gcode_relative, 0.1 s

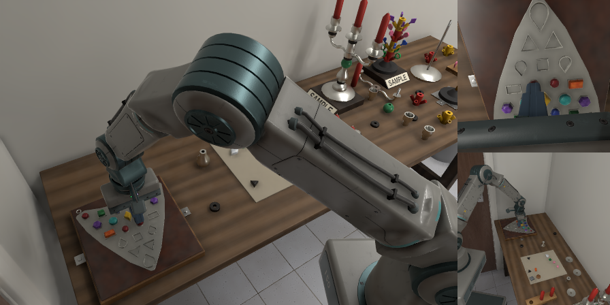R 559 -246 54, 1 1 -100, 88 47 1, 0. Base. Camera 381 229 746, -4 -70 -71, -100 3 2

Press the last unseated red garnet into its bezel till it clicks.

G91 G1 X-0.1 Y0.2 Z-4.5
